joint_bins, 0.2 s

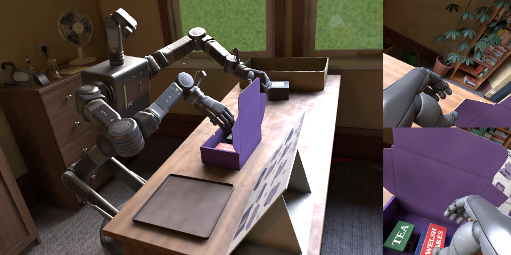R joints 88 32 -71 115 45 -89 95, 535 -48 925, 13 31 -94, 97 -24 6, 60, tips 15 9 124, 21 85 126, 4 84 125, -13 85 122, -27 79 109. L joints 130 59 -134 105 15 -10 164, 620 208 983, 35 -84 -42, -92 -39 1, 32, tips 15 -23 124, 21 -70 126, 4 -70 125, -12 -70 121, -27 -72 109. Torso joints 195. Base. Camera 934 -1063 1446, -42 80 -43, 90 41 -12

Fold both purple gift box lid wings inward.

113 167 144 155 125 150 144 110 128 133 128 128 122 128 128 122 128 128 122 128 128 128 128 122 126 135 126 139 126 117 86 128 128 128 128 128 128 128 128 128 128 128 128 128 128 128 127 128 128 128
